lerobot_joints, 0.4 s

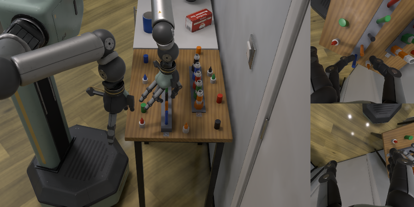R joints 139 57 -128 128 -79 23 64, 418 -301 261, 0 0 -100, 0 100 0, 126, tips 0 -75 145, 23 74 147, 0 74 147, -23 74 147. L joints 103 4 -112 88 -69 14 35, 515 -22 126, 0 1 -100, 75 66 0, 35, tips 0 27 145, 23 -102 129, 0 -25 146, -23 -103 129. Torso joints 692. Base. Camera 734 -1008 1156, -18 66 -73, 97 25 -1
{"right_j1.pos": 138.9, "right_j2.pos": 56.9, "right_j3.pos": -127.5, "right_j4.pos": 127.5, "right_j5.pos": -79.3, "right_j6.pos": 22.8, "right_j7.pos": 64.2, "right_grip.pos": 100, "right_thumb_x.pos": 0.0, "right_thumb_y.pos": -75.3, "right_thumb_z.pos": 145.1, "right_index_x.pos": 23.0, "right_index_y.pos": 73.6, "right_index_z.pos": 146.7, "right_middle_x.pos": 0.0, "right_middle_y.pos": 73.6, "right_middle_z.pos": 146.7, "right_ring_x.pos": -23.0, "right_ring_y.pos": 73.6, "right_ring_z.pos": 146.7, "left_j1.pos": 103.3, "left_j2.pos": 4.0, "left_j3.pos": -112.3, "left_j4.pos": 88.0, "left_j5.pos": -69.3, "left_j6.pos": 14.0, "left_j7.pos": 35.0, "left_grip.pos": 28, "left_thumb_x.pos": 0.0, "left_thumb_y.pos": 27.2, "left_thumb_z.pos": 145.2, "left_index_x.pos": 23.0, "left_index_y.pos": -102.2, "left_index_z.pos": 129.0, "left_middle_x.pos": 0.0, "left_middle_y.pos": -25.2, "left_middle_z.pos": 146.1, "left_ring_x.pos": -23.0, "left_ring_y.pos": -102.5, "left_ring_z.pos": 129.3, "t1.pos": 692.0, "forward.pos": 0.0, "left.pos": 0.0, "turn_left.pos": 0.0}

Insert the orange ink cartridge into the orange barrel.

{"right_j1.pos": 138.9, "right_j2.pos": 56.9, "right_j3.pos": -127.5, "right_j4.pos": 127.5, "right_j5.pos": -79.3, "right_j6.pos": 22.8, "right_j7.pos": 64.2, "right_grip.pos": 100, "right_thumb_x.pos": 0.0, "right_thumb_y.pos": -75.3, "right_thumb_z.pos": 145.1, "right_index_x.pos": 23.0, "right_index_y.pos": 73.6, "right_index_z.pos": 146.8, "right_middle_x.pos": 0.0, "right_middle_y.pos": 73.6, "right_middle_z.pos": 146.8, "right_ring_x.pos": -23.0, "right_ring_y.pos": 73.6, "right_ring_z.pos": 146.8, "left_j1.pos": 101.4, "left_j2.pos": 3.6, "left_j3.pos": -113.2, "left_j4.pos": 87.2, "left_j5.pos": -68.3, "left_j6.pos": 12.4, "left_j7.pos": 34.8, "left_grip.pos": 8, "left_thumb_x.pos": 0.0, "left_thumb_y.pos": 12.7, "left_thumb_z.pos": 145.2, "left_index_x.pos": 23.0, "left_index_y.pos": -102.3, "left_index_z.pos": 128.9, "left_middle_x.pos": 0.0, "left_middle_y.pos": -12.4, "left_middle_z.pos": 146.9, "left_ring_x.pos": -23.0, "left_ring_y.pos": -102.5, "left_ring_z.pos": 129.5, "t1.pos": 692.0, "forward.pos": 0.0, "left.pos": 0.0, "turn_left.pos": 0.0}
